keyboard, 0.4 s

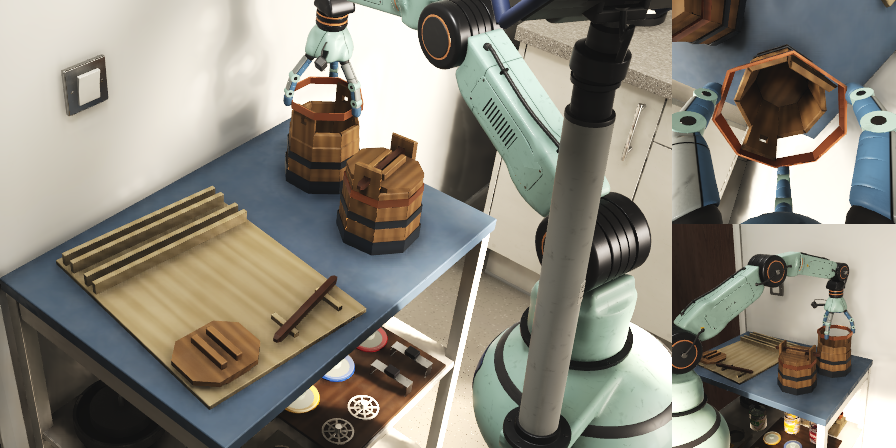R 46 892 1575, 0 100 2, -76 -2 65, 138, tips 0 -78 147, 66 37 147, -67 38 147. Base. Camera 1079, 5 61 79, 100 -7 0

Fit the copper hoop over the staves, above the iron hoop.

> a1 f35 x15
